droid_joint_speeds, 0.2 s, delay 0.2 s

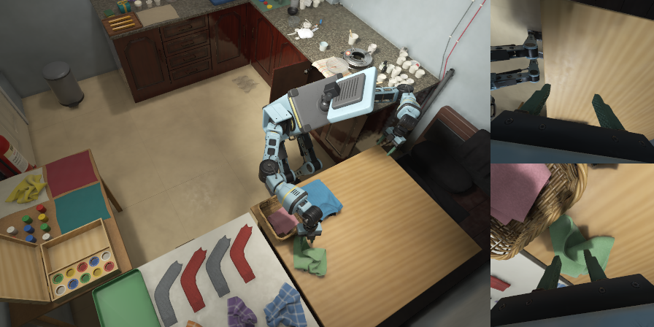R joints 131 43 -93 59 86 -84 39, 691 -412 855, 20 -6 -98, 38 92 2, 43. L joints 134 73 -84 121 113 -86 -40, 430 283 908, 0 -34 -94, 100 0 0, 79. Torso joints 279. Base. Camera 1044 -974 2361, -49 27 -83, 45 89 3

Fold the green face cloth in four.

[0.01, 0.02, -0.07, -0.01, 0.04, 0.06, -0.02, 0.73, 0.01, 0.00, 0.01, 0.00, 0.01, -0.01, 0.01, 0.28, -0.006, 0.000, 0.000, 0.00]
